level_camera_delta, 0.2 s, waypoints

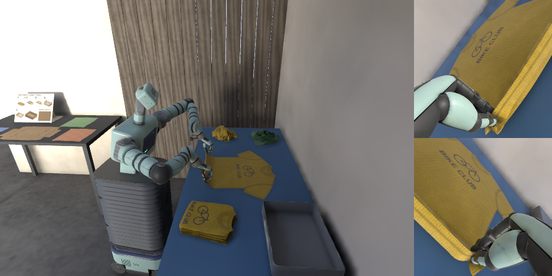R -19 794 1152, 0 100 0, 100 0 -3, 0, tips 11 33 105, 18 41 105, 2 42 106. L -8 793 1470, 0 100 0, -96 0 28, 0, tips 13 -31 106, 18 -42 105, 4 -40 105. Base. Camera 848, -1 42 91, 100 2 0

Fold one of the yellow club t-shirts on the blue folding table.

R512474499500500500500t507537477i496475485m502486492 L512475500t505460476i496526484m500512492 B500500500
